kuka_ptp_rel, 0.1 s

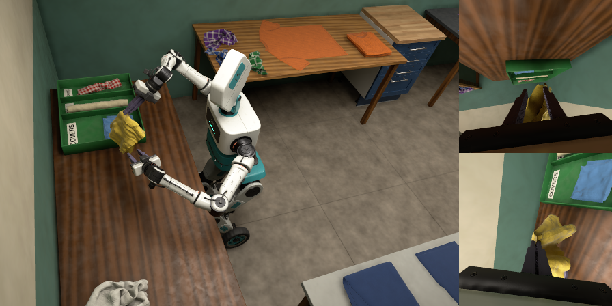R joints 130 19 -86 82 87 -89 -30, 565 -53 406, 70 6 -71, -71 -5 -70, 2. L joints 79 47 -68 91 126 -48 -46, 563 45 218, 24 -90 -37, 97 25 0, 42. Torso joints 260. Base. Camera 690 1252 1606, -32 -59 -74, -93 34 12

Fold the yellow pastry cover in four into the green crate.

R: GRIP(0.0)
L: PTP_REL {A1 -0.10, A2 -0.92, A3 -0.25, A4 -0.28, A5 -0.65, A6 0.58, A7 0.36}
